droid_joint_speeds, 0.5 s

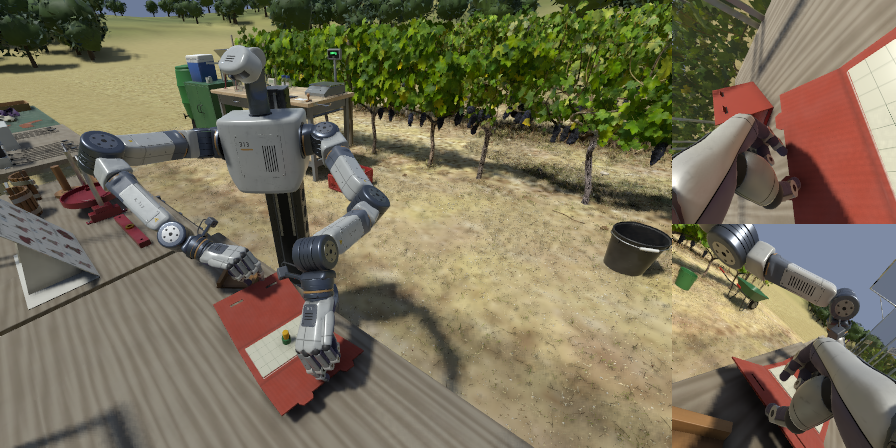R joints 105 24 -129 95 44 17 51, 543 66 74, 10 49 -87, 18 85 49, 20, tips 16 21 125, 15 69 125, 7 44 74, -10 40 66, -21 39 60. L joints 67 27 -51 61 37 -68 -6, 767 285 56, 11 41 -91, -92 38 6, 18, tips 15 -24 124, 14 -72 126, 6 -43 74, -10 -40 66, -22 -39 60. Torso joints 595. Base. Camera 1127 349 612, -84 -8 -53, -7 100 -5

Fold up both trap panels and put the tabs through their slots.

[0.19, -0.16, -0.08, -0.14, 0.01, 0.11, 0.24, 0.98, 0.000, 0.004, -0.002, 0.000, 0.000, 0.000, 0.000, 0.000, 0.000, 0.000, 0.000, 0.000, 0.000, 0.000, 0.000, 0.04, 0.03, 0.02, 0.17, 0.00, -0.17, 0.07, 0.97, 0.000, 0.000, 0.000, 0.001, 0.003, -0.002, 0.000, 0.000, 0.000, 0.000, 0.000, 0.000, 0.000, 0.000, 0.000, -0.001, 0.000, 0.000, 0.000]
